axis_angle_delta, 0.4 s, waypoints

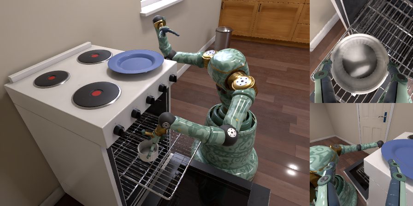R 366 -162 439, -7 97 -21, 100 7 0, 83, tips 0 -50 96, 0 49 97. L 597 259 112, 47 -10 -87, -21 -98 0, 82, tips 0 45 97, 0 -48 96. Camera 680 842 783, -17 -79 -59, -97 24 -5

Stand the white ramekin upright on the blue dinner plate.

right position: 0.0 0.1 0.2
left position: -6.7 0.7 4.7; rotation: -0.03 0.06 -1.00 6.3; gripper: 6.6; thumb: 0.0 -3.3 0.0; index: 0.0 5.0 -0.4
